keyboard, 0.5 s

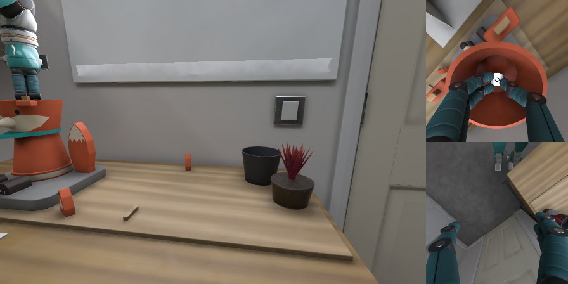R 316 -181 26, 0 100 0, -69 0 72, 126, tips 0 -75 146, 12 74 147, -12 74 147. L -432 38 484, -1 100 -1, -59 0 81, 8, tips 0 13 146, 12 -13 147, -12 -12 147. Base. Head 46 13. Camera 226, 0 22 97, 100 0 0

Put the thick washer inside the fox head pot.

L> f11 x8
